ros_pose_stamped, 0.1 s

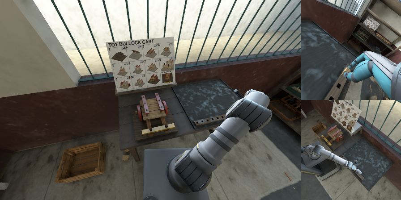R 431 -490 880, 20 3 -98, 24 -97 2, 3, tips 13 28 104, 13 49 105, 6 38 53. Base. Camera 17 155 1448, 65 -2 -76, -3 -100 0
pose: {position: {x: 0.4305, y: -0.4897, z: 0.8802}, orientation: {x: -0.987, y: -0.119, z: -0.103, w: 0.004}}
gripper: {position: 0.0031}
thumb: {thumb_x: 0.0132, thumb_y: 0.0276, thumb_z: 0.1042}
index: {index_x: 0.0133, index_y: 0.0490, index_z: 0.1052}
middle: {middle_x: 0.0057, middle_y: 0.0376, middle_z: 0.0531}
base: {forward: 0.0000, left: 0.0000, turn_left: 0.000}

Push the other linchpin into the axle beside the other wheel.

pose: {position: {x: 0.4339, y: -0.4310, z: 0.9069}, orientation: {x: -0.979, y: -0.176, z: -0.099, w: 0.015}}
gripper: {position: 0.0000}
thumb: {thumb_x: 0.0148, thumb_y: 0.0404, thumb_z: 0.1002}
index: {index_x: 0.0154, index_y: 0.0369, index_z: 0.1001}
middle: {middle_x: 0.0057, middle_y: 0.0377, middle_z: 0.0530}
base: {forward: 0.0000, left: 0.0002, turn_left: 0.000}
